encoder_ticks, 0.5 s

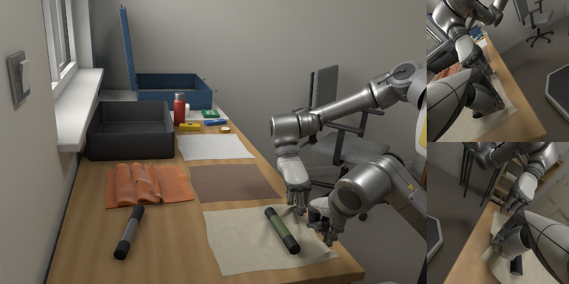R joints 43 39 -43 118 76 -75 -10, 531 -52 39, -10 0 -99, 14 99 -1, 0, tips 19 49 131, 20 63 136, 7 55 132, -11 46 60. L joints 35 33 -28 117 77 -91 -22, 528 92 41, -11 0 -99, -5 100 0, 0, tips 18 -46 135, 18 -58 136, 7 -47 80, -11 -43 71. Torso joints 642. Base. Camera 990 695 551, -24 -90 -36, -97 24 5
2542,2495,1555,3390,2907,1190,1938,0,19,49,131,20,63,136,7,55,132,-11,46,60,2449,2421,1732,3378,2924,1011,1803,0,18,-46,135,18,-58,136,7,-47,80,-11,-43,71,642,0,0,2048

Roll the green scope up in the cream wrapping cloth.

2542,2495,1555,3389,2908,1190,1938,0,23,81,113,21,39,125,5,43,126,-11,46,60,2449,2421,1732,3377,2924,1011,1802,0,19,-49,133,19,-55,135,7,-47,73,-11,-43,66,642,0,0,2048
